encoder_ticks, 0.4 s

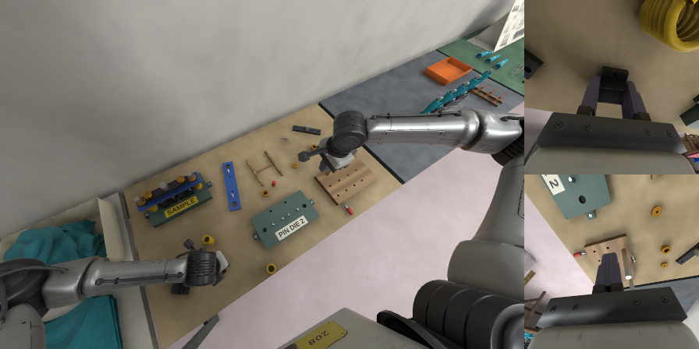R joints 103 71 -116 125 85 -76 -36, 400 -340 195, 0 0 -100, 100 0 0, 0. L joints 74 32 -122 131 51 -71 124, 276 118 23, 0 0 -100, 23 -97 0, 36. Torso joints 370. Base. Head -24 62. Camera 218 -26 700, 42 -19 -89, -41 -91 0
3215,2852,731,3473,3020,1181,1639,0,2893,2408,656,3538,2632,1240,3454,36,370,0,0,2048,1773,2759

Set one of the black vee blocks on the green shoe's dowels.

3214,2853,731,3473,3019,1182,1638,0,2976,2324,691,3552,2743,1226,3298,0,371,0,0,2048,1773,2759
